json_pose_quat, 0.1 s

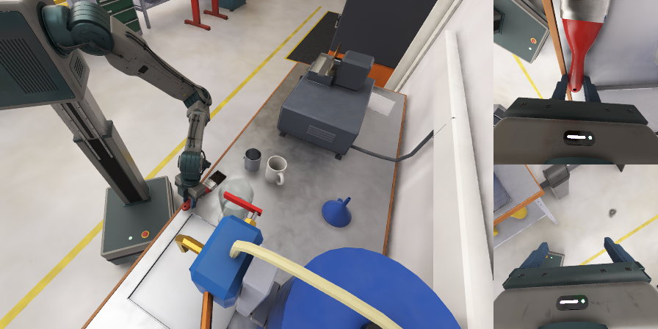R 437 -381 1399, 49 11 -87, 29 -96 4, 110. L 411 393 937, 13 -18 -97, 82 57 0, 30. Camera 853 444 1719, -57 22 -79, 29 96 6
{"right": {"position": [0.437, -0.381, 1.399], "rotation": [0.017, -0.955, -0.146, -0.258], "gripper": 0.110}, "left": {"position": [0.411, 0.393, 0.937], "rotation": [0.099, 0.460, 0.881, -0.053], "gripper": 0.030}}

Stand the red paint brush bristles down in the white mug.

{"left": {"position": [0.411, 0.394, 0.949], "gripper": 0.000}}
